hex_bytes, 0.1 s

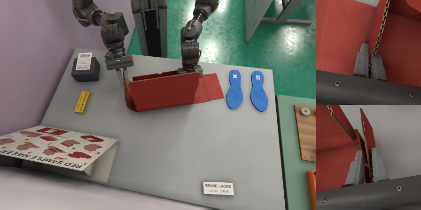R -187 655 392, 12 72 -69, -99 2 -15, 14. L 118 779 421, 6 90 -43, -99 -1 -15, 3. Base. Camera 798, -5 92 40, 100 6 0

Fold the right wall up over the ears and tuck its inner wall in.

82A9167D979E810819E9B800800800800800800FFF800800800
